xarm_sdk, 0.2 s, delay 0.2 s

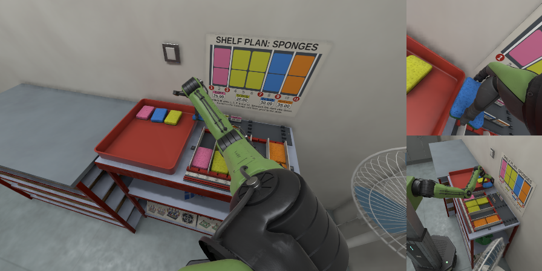R 567 -568 106, -3 -6 -100, 38 -92 5, 96, tips 15 -11 123, 20 97 127, 4 102 125, -13 98 121. Base. Head -49 46. Camera 105 -61 617, 46 -52 -72, -75 -66 0
arm.set_servo_cartesian([566.5, -567.8, 105.5, 177.4, 2.7, 22.4])
arm.set_gripper_position(849)
arm.move_thumb(15.4, -10.9, 123.5)
arm.move_index(20.4, 97.4, 126.7)
arm.move_middle(4.0, 102.5, 125.4)
arm.move_ring(-12.7, 98.0, 121.0)
base.move(0.0, 0.0, 0.0)
head.move(-48.7, 45.7)

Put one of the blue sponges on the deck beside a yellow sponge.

arm.set_servo_cartesian([565.0, -568.7, 106.0, 177.4, 2.5, 22.4])
arm.set_gripper_position(814)
arm.move_thumb(15.3, -7.5, 124.6)
arm.move_index(20.8, 99.7, 125.9)
arm.move_middle(4.0, 103.1, 125.4)
arm.move_ring(-12.7, 97.5, 121.2)
base.move(-104.5, 4.8, -5.4)
